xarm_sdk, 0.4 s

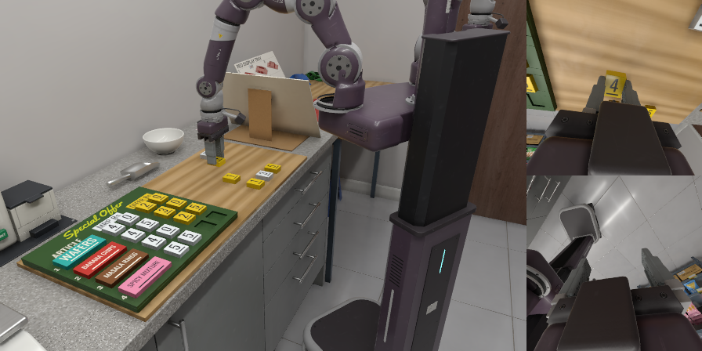R 96 -431 1223, 0 0 -100, 0 -100 0, 94. L 320 434 1002, 1 -1 -100, 52 -86 2, 33. Base. Camera -715 901 1493, 76 -47 -44, -53 -85 -2
right.set_servo_cartesian([95.9, -430.8, 1223.0, -180.0, -0.2, -0.3])
right.set_gripper_position(850)
left.set_servo_cartesian([320.1, 434.3, 1002.2, 179.1, -0.1, 31.2])
left.set_gripper_position(297)
base.move(0.0, 0.0, 0.0)

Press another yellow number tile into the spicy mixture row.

right.set_servo_cartesian([95.5, -430.7, 1223.1, -180.0, -0.2, -0.3])
left.set_servo_cartesian([216.2, 500.8, 1002.2, 179.6, 0.3, 31.3])
left.set_gripper_position(0)
base.move(0.0, 0.1, 0.0)
